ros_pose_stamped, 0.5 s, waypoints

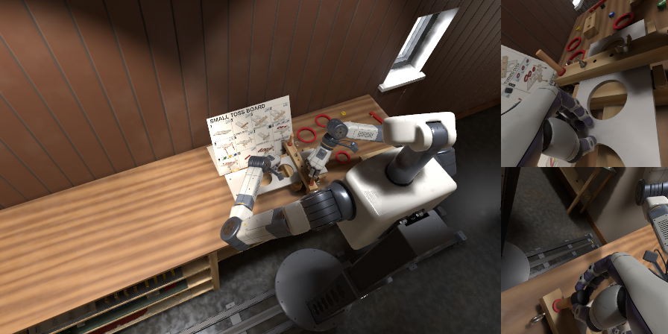R 340 -14 182, 2 1 -100, -51 86 0, 14, tips 15 31 124, 24 61 125, 6 60 125, -10 43 55, -22 42 51. L 481 115 78, 6 -9 -99, -49 86 -11, 14, tips 14 -32 125, 21 -61 126, 4 -61 125, -13 -62 122, -27 -64 109. Base. Camera -200 616 1362, 48 -27 -84, -40 -91 6
right_pose: {position: {x: 0.3402, y: -0.0136, z: 0.1823}, orientation: {x: -0.262, y: 0.965, z: 0.000, w: 0.009}}
right_gripper: {position: 0.0144}
right_thumb: {thumb_x: 0.0148, thumb_y: 0.0314, thumb_z: 0.1240}
right_index: {index_x: 0.0240, index_y: 0.0611, index_z: 0.1245}
right_middle: {middle_x: 0.0062, middle_y: 0.0605, middle_z: 0.1250}
right_ring: {ring_x: -0.0104, ring_y: 0.0433, ring_z: 0.0554}
right_little: {little_x: -0.0220, little_y: 0.0420, little_z: 0.0507}
left_pose: {position: {x: 0.4808, y: 0.1151, z: 0.0784}, orientation: {x: -0.257, y: 0.965, z: -0.052, w: 0.017}}
left_gripper: {position: 0.0135}
left_thumb: {thumb_x: 0.0145, thumb_y: -0.0324, thumb_z: 0.1245}
left_index: {index_x: 0.0211, index_y: -0.0607, index_z: 0.1258}
left_middle: {middle_x: 0.0044, middle_y: -0.0610, middle_z: 0.1251}
left_ring: {ring_x: -0.0127, ring_y: -0.0618, ring_z: 0.1219}
left_little: {little_x: -0.0272, little_y: -0.0638, little_z: 0.1094}
base: {forward: 0.0000, left: 0.0000, turn_left: 0.000}

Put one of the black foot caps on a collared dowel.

right_pose: {position: {x: 0.3407, y: -0.0145, z: 0.1739}, orientation: {x: -0.262, y: 0.965, z: 0.000, w: 0.009}}
right_gripper: {position: 0.0005}
right_thumb: {thumb_x: 0.0164, thumb_y: 0.0502, thumb_z: 0.1180}
right_index: {index_x: 0.0220, index_y: 0.0525, index_z: 0.1221}
right_middle: {middle_x: 0.0062, middle_y: 0.0505, middle_z: 0.1213}
right_ring: {ring_x: -0.0106, ring_y: 0.0436, ring_z: 0.0552}
right_little: {little_x: -0.0214, little_y: 0.0414, little_z: 0.0516}
left_pose: {position: {x: 0.4789, y: 0.1124, z: 0.0721}, orientation: {x: -0.257, y: 0.965, z: -0.053, w: 0.013}}
left_gripper: {position: 0.0113}
left_thumb: {thumb_x: 0.0196, thumb_y: -0.0344, thumb_z: 0.1240}
left_index: {index_x: 0.0211, index_y: -0.0611, index_z: 0.1253}
left_middle: {middle_x: 0.0044, middle_y: -0.0608, middle_z: 0.1244}
left_little: {little_x: -0.0270, little_y: -0.0638, little_z: 0.1094}
base: {forward: 0.0000, left: -0.0002, turn_left: 0.000}
